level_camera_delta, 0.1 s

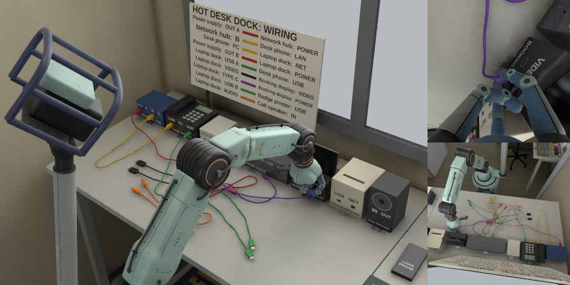R 223 1134 1300, 19 96 19, 64 -27 72, 19, tips 0 28 102, 12 2 147, -11 4 148. Base. Camera 1179, -4 58 81, 100 7 0

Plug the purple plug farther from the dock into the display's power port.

R500501502500503500496t500500500i480499490m520500490 B500500500
